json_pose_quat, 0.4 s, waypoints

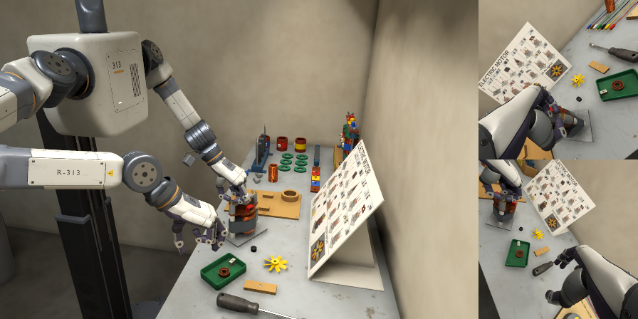R 440 -305 195, -2 -2 -100, 87 50 -3, 54, tips 15 12 124, 24 82 126, 6 81 126, -10 40 66, -21 39 59. L 440 -13 135, 1 6 -100, -99 14 0, 2, tips 17 -34 107, 19 -59 108, 6 -43 74, -9 -40 65, -22 -39 60. Base. Camera 668 -846 644, -22 89 -39, 97 24 -1
{"right": {"position": [0.440, -0.305, 0.195], "rotation": [0.003, -0.501, -0.865, 0.016], "gripper": 0.054, "thumb": [0.015, 0.012, 0.124], "index": [0.024, 0.082, 0.126], "middle": [0.006, 0.081, 0.126], "ring": [-0.010, 0.040, 0.066], "little": [-0.021, 0.039, 0.059]}, "left": {"position": [0.440, -0.013, 0.135], "rotation": [0.023, -0.654, 0.756, 0.020], "gripper": 0.002, "thumb": [0.017, -0.034, 0.107], "index": [0.019, -0.059, 0.108], "middle": [0.006, -0.043, 0.074], "ring": [-0.009, -0.040, 0.065], "little": [-0.022, -0.039, 0.060]}, "base": [0.000, 0.000, 0.000]}

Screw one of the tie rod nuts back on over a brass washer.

{"right": {"position": [0.441, -0.305, 0.195], "thumb": [0.015, 0.013, 0.124], "middle": [0.006, 0.082, 0.126]}, "left": {"position": [0.440, -0.014, 0.134], "rotation": [0.025, -0.681, 0.732, 0.024], "gripper": 0.000, "thumb": [0.017, -0.036, 0.105], "index": [0.019, -0.054, 0.106], "middle": [0.006, -0.043, 0.073], "ring": [-0.009, -0.040, 0.066], "little": [-0.021, -0.039, 0.059]}}
